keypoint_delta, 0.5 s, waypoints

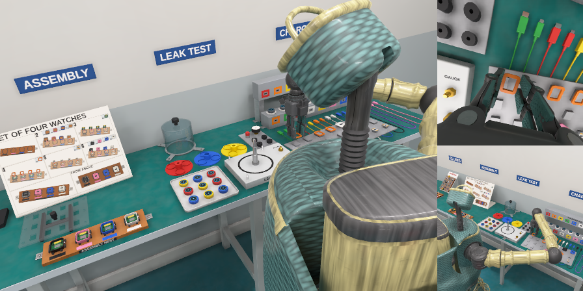R 264 623 1175, 1 100 1, 92 -1 39, 33. Base. Camera 1459, -5 49 87, 99 11 0

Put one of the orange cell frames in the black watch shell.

R305477456501500516499500482 B500500500
